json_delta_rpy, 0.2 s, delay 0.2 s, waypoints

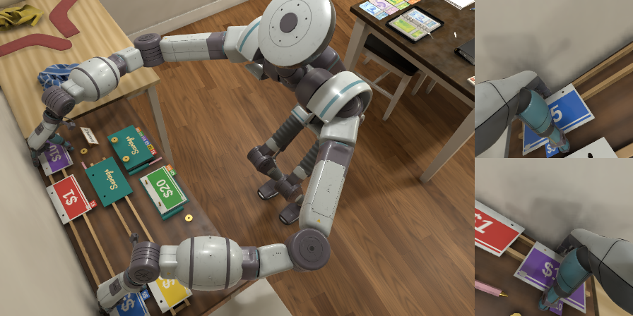R 953 -424 23, 1 1 -100, 100 -7 1, 80, tips 21 -11 153, 21 125 154, 9 55 93. L 988 215 24, 1 0 -100, -100 10 -1, 78, tips 21 10 153, 22 -122 155, 9 -54 92. Camera 874 633 1218, -34 -43 -83, -80 60 1

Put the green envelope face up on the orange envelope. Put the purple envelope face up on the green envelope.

{"right": {"position": {"x": 0.1, "y": 0.0, "z": 0.3}, "rotation": {"roll": -0.5, "pitch": 0.3, "yaw": -0.5}, "thumb": {"thumb_x": 0.1, "thumb_y": 0.0, "thumb_z": 0.0}, "index": {"index_x": -0.1, "index_y": 0.6, "index_z": -0.5}, "middle": {"middle_x": 0.1, "middle_y": -0.2, "middle_z": -0.6}}, "left": {"position": {"x": 0.4, "y": 0.1, "z": 0.8}, "rotation": {"roll": 0.1, "pitch": 0.1, "yaw": 0.2}, "grip": 0.67, "thumb": {"thumb_x": 0.1, "thumb_y": 0.1, "thumb_z": 0.1}, "index": {"index_x": -1.0, "index_y": -8.0, "index_z": -3.0}, "middle": {"middle_x": 0.0, "middle_y": 0.0, "middle_z": 0.1}}}
